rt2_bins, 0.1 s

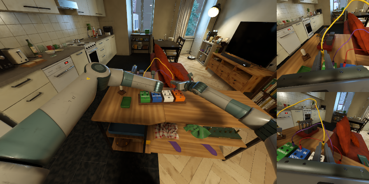R 841 -307 194, 88 31 -36, 33 -95 -1, 12. L 829 -44 197, 86 28 -42, 31 -95 0, 12. Base. Head 0 38. Camera 143 -3 633, 78 0 -62, 0 -100 0

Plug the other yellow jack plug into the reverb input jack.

0 128 128 122 128 128 128 255 129 128 122 128 128 128 255 128 128 128 128 128
